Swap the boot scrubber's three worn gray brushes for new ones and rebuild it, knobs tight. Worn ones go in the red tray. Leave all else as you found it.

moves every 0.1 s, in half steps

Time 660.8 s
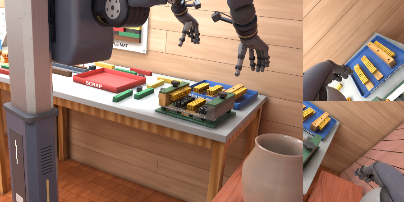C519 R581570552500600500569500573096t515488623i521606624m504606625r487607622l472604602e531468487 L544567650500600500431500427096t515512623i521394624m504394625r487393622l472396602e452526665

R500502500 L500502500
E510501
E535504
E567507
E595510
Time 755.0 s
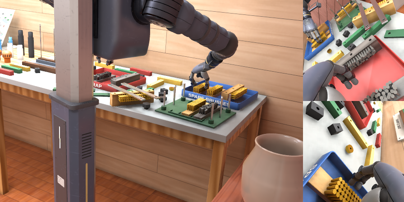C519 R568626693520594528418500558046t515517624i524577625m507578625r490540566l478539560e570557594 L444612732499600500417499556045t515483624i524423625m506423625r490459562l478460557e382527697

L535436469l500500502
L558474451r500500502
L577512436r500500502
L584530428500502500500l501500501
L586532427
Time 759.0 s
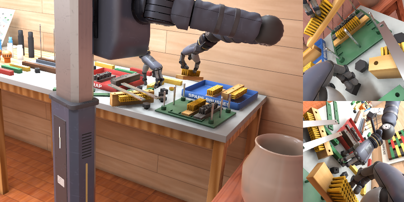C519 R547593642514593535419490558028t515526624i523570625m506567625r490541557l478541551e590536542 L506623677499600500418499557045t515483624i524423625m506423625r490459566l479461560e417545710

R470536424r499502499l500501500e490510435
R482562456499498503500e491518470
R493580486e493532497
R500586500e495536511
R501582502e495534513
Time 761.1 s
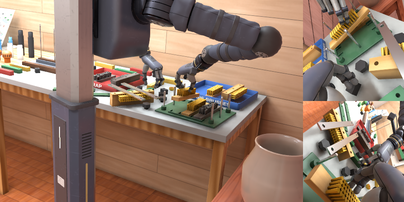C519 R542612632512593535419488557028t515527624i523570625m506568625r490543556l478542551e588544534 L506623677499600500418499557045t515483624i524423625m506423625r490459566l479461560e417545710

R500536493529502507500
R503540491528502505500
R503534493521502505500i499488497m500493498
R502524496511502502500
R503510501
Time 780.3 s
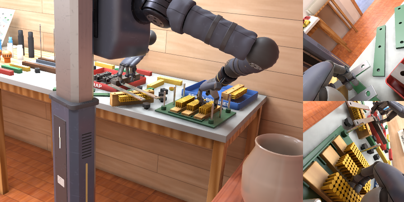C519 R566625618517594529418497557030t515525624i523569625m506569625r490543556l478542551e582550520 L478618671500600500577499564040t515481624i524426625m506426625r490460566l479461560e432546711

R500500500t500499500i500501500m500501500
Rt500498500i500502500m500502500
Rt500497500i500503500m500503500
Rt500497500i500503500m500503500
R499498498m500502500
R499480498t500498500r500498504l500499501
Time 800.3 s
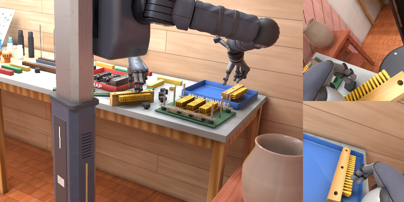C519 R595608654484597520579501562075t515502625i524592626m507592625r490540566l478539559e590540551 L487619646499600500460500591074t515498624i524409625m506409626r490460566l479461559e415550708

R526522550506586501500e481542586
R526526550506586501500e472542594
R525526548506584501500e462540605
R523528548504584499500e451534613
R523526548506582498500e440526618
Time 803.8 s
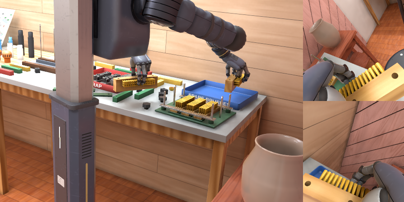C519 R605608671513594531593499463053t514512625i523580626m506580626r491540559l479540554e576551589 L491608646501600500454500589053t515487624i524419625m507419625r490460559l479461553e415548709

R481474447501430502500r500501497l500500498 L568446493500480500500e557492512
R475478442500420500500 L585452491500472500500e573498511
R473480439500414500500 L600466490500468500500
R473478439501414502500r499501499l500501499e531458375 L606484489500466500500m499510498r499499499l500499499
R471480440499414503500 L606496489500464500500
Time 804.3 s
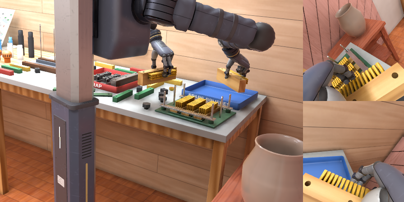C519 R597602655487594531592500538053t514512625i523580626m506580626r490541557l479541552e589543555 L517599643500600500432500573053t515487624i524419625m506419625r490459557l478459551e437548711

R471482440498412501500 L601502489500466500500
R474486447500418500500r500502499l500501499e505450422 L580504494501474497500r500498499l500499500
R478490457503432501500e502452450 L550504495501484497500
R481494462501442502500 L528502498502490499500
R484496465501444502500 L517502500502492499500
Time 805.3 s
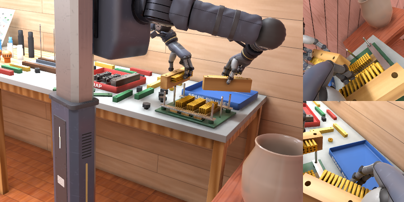C519 R584599630467594496490500599053t514512625i523580626m506580626r490543556l478542551e589537532 L535600641501600500419500558053t515487624i523419625m506419625r490457556l478458551e453553706

R467500445501412502500 Lt500479497i500511499
R467502445500414500500
R467502448500418500500
R473502453500428500500e505498533
R479502466499446498500
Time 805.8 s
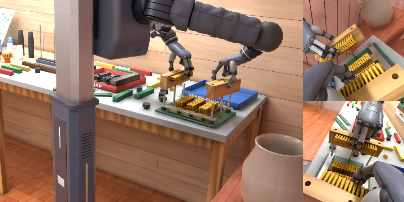C519 R576600615477594476425499567053t514512625i523580626m506580626r490543556l478542551e589540538 L535600641501600500419500558053t514487624i524419625m506419625r490457556l478458551e453553706

R488502479499466498500
R493502490
R498502497497496499500
hold
R500500500
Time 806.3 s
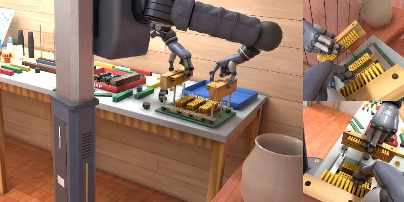C519 R575600613480594472419500558053t514512625i523580626m506580626r490543556l478542551e589540540 L535600641501600500419500558053t514487624i524419625m506419625r490457556l478458551e453553706

R500502500 L499504498498500501500
R498512501502502499500 L499512498498498501500
R497520499 L500520500498498501500t502478497
R499520498502500499500 L498522501
R500524500 L498524501
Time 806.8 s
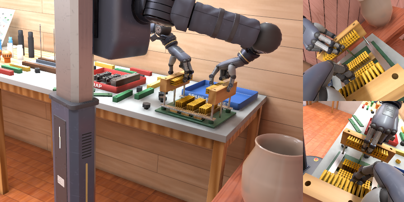C519 R575603613480594473419500559053t514512625i523580626m506580626r490543556l478542551e589541540 L535603641500600499418500557053t514487624i524419626m506419625r490457556l478458551e453555706

R498536501 L500534500
R498546501 L499546498
R500552500 L499554498
R500550500e497514509 L500552500
R500540500 L500540500
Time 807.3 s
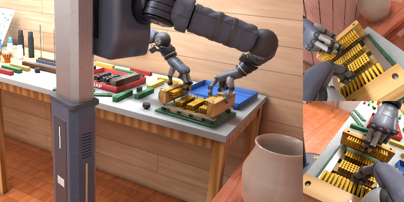C519 R575617613480594473419500559053t514512625i523580626m506580626r490543556l478542551e588546543 L535617641500600499418500557053t515487625i524419626m506419625r490457556l478458551e451561703

R497524499 L500524500
R497510499 L499510498
hold
L497500499
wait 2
Rt502518498i500491499m500490498 Lt502482497i499509499m500508499
Rt501508499i500496499m500496499 Lt501492500i499504500m500504500
Rt500499500i500501500m500501500 L500500500t500501500i500499500m500499500
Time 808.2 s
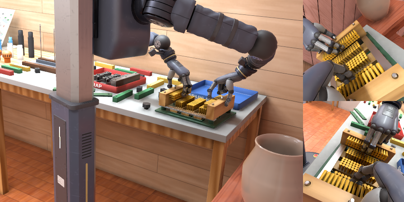C519 R575619613481594473419500559054t515511625i524580625m507580626r490543556l478542551e588548543 L534619641500600499418500557054t515488625i524419626m506419626r490457556l478458551e451562703

Rt500498500i500502500m500502500 Lt500502500i500498500m500498500
Rt500497500i500503500m500503500 Lt500503500i500497500m500497500
R500496500t500497500i500504500m500504500 L500498500t500503500i500496500m500496500
R500476500t500493500i500508500m500508500r500498504l500498503 L500478500t500508500i500494500m500494500r500502504l500501503
R500450500t500496500 L497454499t500506500i500495500r500501503
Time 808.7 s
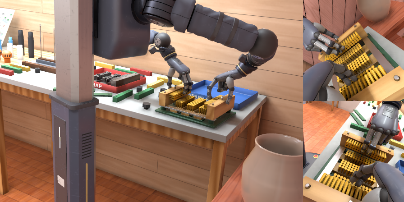C519 R575616613481594473419500559064t514507625i524585626m507585626r490543556l478542551e588547543 L535616641500600499418500557063t515492625i524414626m506414626r490457556l478458551e451561703

R506426506502500499500i500504500r500498507l501498506 L494432502t500504500r500502507l501502506e502462518
R515416514505500497500l500500504 L483422504500504500500r500501504l501501503e494452523
R538440542515500490500l500500503 L448450516500514500500r500500504l500500503
R562474569523500484500r500500502l500500502 L413488525500522500500r500500502l500500502
R570496583525500480500r500500502e503496551 L396516532498526501500r500500502
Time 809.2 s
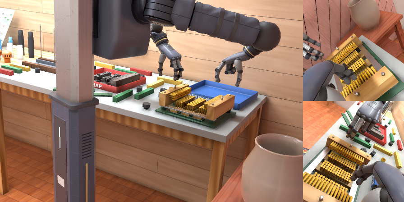C519 R586599625489598486419500559070t514504625i524589626m507590626r490541564l478540557e590541545 L521603645500600499425501567070t515496625i524411626m506411626r490459564l478460557e442552709

R568504579525500480500r500500502l500500502e501496552 L394528533498528501500r500500502
R553506561522500485500t501500500r500500502 L393532531500528500500r500500502l501500501
R536508539515500490500 L394532528501528502500r500501501
R520506518507500493500l501499501 L394532528501528502500r500501501
L392532530498528501500l500501501
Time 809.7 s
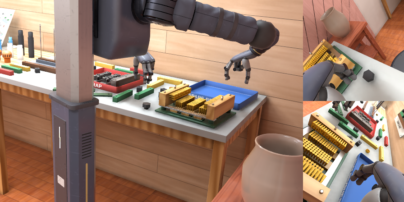C519 R597600637500600500419500559071t515504625i524589626m507590626r490541566l478539559e589541555 L491611654500600499445501584070t515496625i524411626m506411626r490460566l479460559e414545709

L393532531498528501500
L393530531501528502500
L395530530501530502500
L395532530500530500500
L395532530500528500500
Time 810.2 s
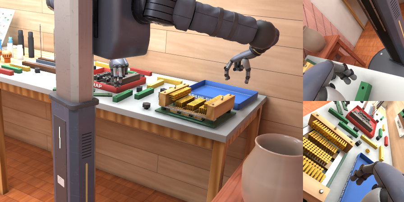C519 R597600637500600500419500559071t515504625i524589626m507590626r490541566l479539560e589541554 L462619663500600499470501595070t515496625i524411626m506411626r490460566l478461559e391536702

L396532532500528500500
L399530530500526500500
L407526527501524502500
L430520521501520502500
L454516514500514500500
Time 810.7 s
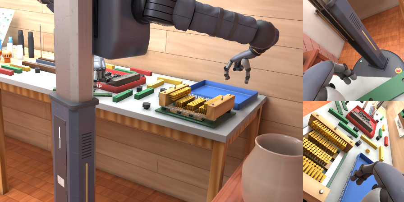C519 R597600637500600500419500559071t515504625i524589626m507590626r490541566l479539560e589541554 L438625670500600499491501600070t515496625i524411626m506411626r490460566l478461559e380528695

L478510507
L494504502
hold
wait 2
Lt501501500i499497500m500505499
Lt500506500i496492500m499523490
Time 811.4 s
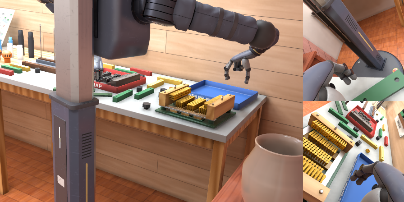C519 R597600637500600500419500559071t515504625i524589626m507590626r490541566l479539560e589541554 L436626671500600499492501600070t515497625i523409626m506414625r490460566l478461559e379527695

Lt500512499i493487499m499538472
Lt500514498i493487498m500538459
Li497491498m499523462
Lm501509476
Li498499500
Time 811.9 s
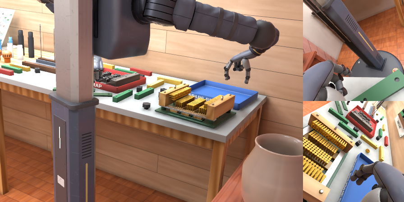C519 R597600637500600500419500559071t515504625i524589626m507590626r490541566l479539560e589541554 L436626671500600499492501600071t515511623i517394624m506456578r490460566l478461559e379527695

Lt500501500i498500500m501500495
hold
hold
L500506500t500490501i500504501
L500512500t500484501i500511502
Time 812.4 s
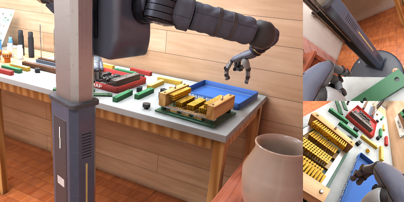C519 R597600637500600500419500559071t515504625i524589626m507590626r490541566l479539560e589541554 L436626671500600499492501600070t515510623i515396624m506456574r490460566l478461559e379527695

L500516500t500484498i500511501
L500514500503500501500t500487492i500513496
L500514500t501488484i500511491
L501514497i500513484
L499514498t500496499i500506497
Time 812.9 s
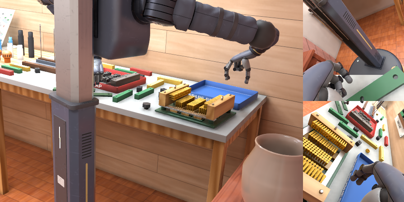C519 R597600637500600500419500559071t515504625i524589626m507590626r490541566l479539560e589541554 L436630671499600500492500600033t516486609i515419614m506456574r490460566l478461559e381529696

L499514498t499500500i500501497
L500514500t499498499i500501500
L502516499t500493495i501507496m500500498r500500498l501499498
L500522500t501488495i502512496m500500497r500500497
L500530500t500502501i500499500m500500501r500500501l500500501
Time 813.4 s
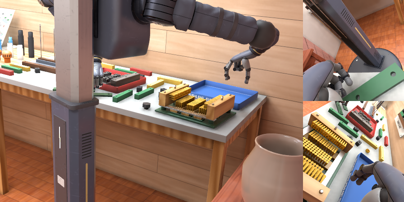C519 R597600637500600500419500559071t515504625i524589626m507590626r490541566l479539560e589541554 L436635671499600500492500600021t516478608i517428612m506456572r490460564l479460558e382531697

L500532500t500499500i500501498m500500499r500500499l500501500
L500528500t500508500i499493497m500500502r500500502l500500502
L500516500l500500501
hold
Lt500503500
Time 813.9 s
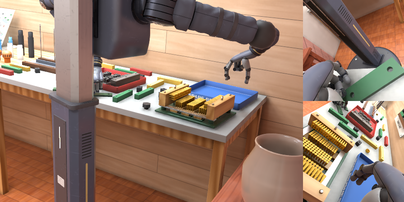C519 R597600637500600500419500559071t515504625i524589626m507590626r490541566l479539560e589541554 L436639671499600500492500600032t516485608i516421609m506456574r490460566l478461560e385535698

hold
Lt500497498i500504499
L500504500t501495498i501505499
L499506498499500498500
Lt501495500i501505500
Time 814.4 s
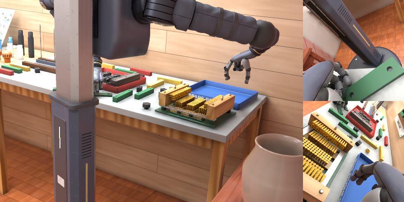C519 R597600637500600500419500559071t515504625i524589626m507590626r490541566l479539560e589541554 L436639671500600500492500600026t516482606i516426608m506456574r490460566l478461560e385535698

L500504500t501495500i501505500
Li500505500
Li500505500
Lt500499500i500502500
Lt499503500
Lt500499499i501504498m500500499r500500499l501500499
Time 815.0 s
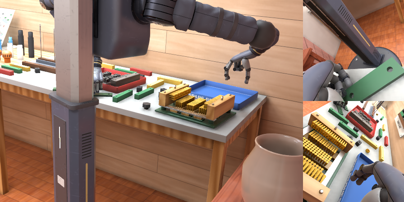C519 R597600637500600500419500559071t515504625i524589626m507590626r490541566l479539560e589541554 L436639671500600500492500600019t517478607i517431608m506456574r490460566l478461560e385535698

Lt500494498i501508497m500500497r500500497l501500497
Lt501490498i502510496
L499498498t500491498m500500497r500500497
L499476498t501489497i502511496m500500497r500500497l501500497
L500450500i502512496m500500497
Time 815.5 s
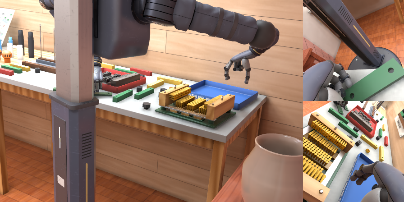C519 R597600637500600500419500559071t515504625i524589626m507590626r490541566l479539560e589541554 L436637671500600500492500600018t517477607i518433607m506456570r490460562l479461557e384533698

L502428499m500500497r500500497
L508418497500498500500m500500497r500500497l500500498
L535424491500492500500
L565438482500484500500m500500497r500499497l500499498
L591458474498476501500
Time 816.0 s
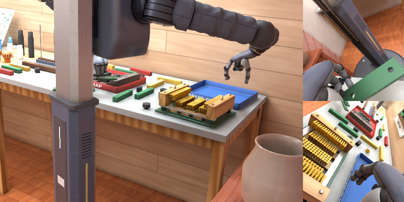C519 R597600637500600500419500559071t515504625i524589626m507590626r490541566l479539560e589541554 L444617668500600500486500599017t517477607i518433608m506456566r490460558l479461553e379526695

L610474469498470501500
L617480469500470500500m500499498r499499499l500499499e562542542
L617480469500470500500
L616480468502468499500
L615480466499468498500r500499499l500499499
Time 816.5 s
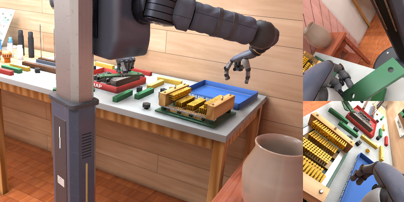C519 R597600637500600500419500559071t515504625i524589626m507590626r490541566l479539560e589541554 L472611661499600500461500592018t517477607i518433608m506455563r490459557l479459552e397538705

L616480468499470498500
L616480468500470500500
L617480466502468499500
L618480468501468497500
L616480468499468498500e613522503
